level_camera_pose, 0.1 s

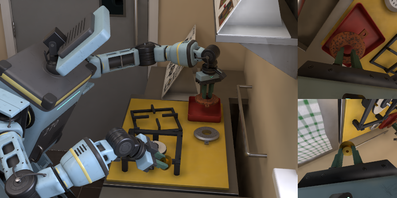R 53 889 1268, 64 64 42, -23 -37 90, 27. L 278 962 1901, -1 100 1, -91 0 -42, 22. Base. Camera 1057, 0 46 89, 100 -1 0
R513722567564564542477463590027 L570740725499600501409500458022 B500500500

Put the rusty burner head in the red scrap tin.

R513722567564564542477463590000 L569740725499600501409500458035
